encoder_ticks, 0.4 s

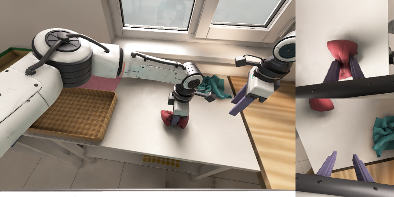R joints 98 68 -103 108 91 -83 -21, 427 -350 882, 0 0 -100, 86 -50 0, 52. L joints 91 -13 -113 68 100 -69 -21, 420 -121 795, 0 0 -100, -98 18 0, 28. Torso joints 336. Base. Head 0 52. Camera 145 0 1298, 61 0 -79, 0 -100 0
3163,2824,872,3272,3083,1099,1812,52,3084,1896,762,2822,3184,1265,1811,28,336,0,0,2048,2048,2640

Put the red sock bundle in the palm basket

3164,2824,873,3272,3084,1097,1813,52,3175,2024,796,2951,3220,1231,1795,27,335,0,0,2048,2047,2640
